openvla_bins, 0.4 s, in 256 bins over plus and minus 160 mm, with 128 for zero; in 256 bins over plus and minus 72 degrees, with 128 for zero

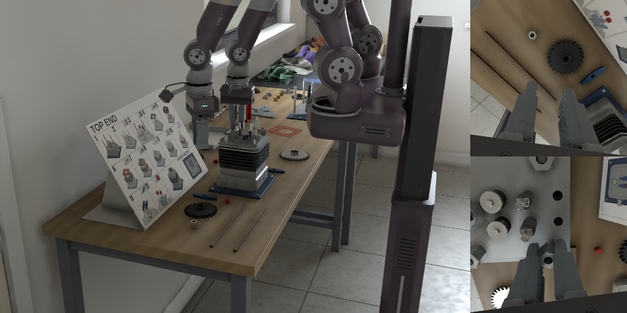R 8 -93 1678, 0 93 37, -98 -8 20, 16. L -87 -37 1402, 1 93 36, -31 -35 89, 27. Base. Camera 694, 0 -93 -36

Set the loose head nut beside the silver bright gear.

128 128 128 127 49 97 1 128 128 128 128 128 128 73 128 128 128
